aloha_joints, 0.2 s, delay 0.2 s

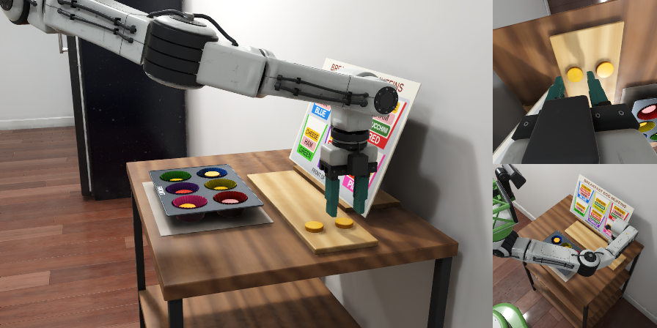R joints 45 78 -99 64 -97 77 -85, 901 -88 50, 0 0 -100, -96 -28 0, 46. Torso joints 519. Base. Camera 699 -1043 442, 1 95 -31, 100 -1 0
[0.779, 1.357, -1.728, 1.113, -1.700, 1.341, -1.483, 0.49, 0.519, 0.000, 0.000, 0.000]

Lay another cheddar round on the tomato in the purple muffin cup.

[0.770, 1.314, -1.716, 1.081, -1.737, 1.330, -1.500, 0.49, 0.519, 0.000, 0.000, 0.000]
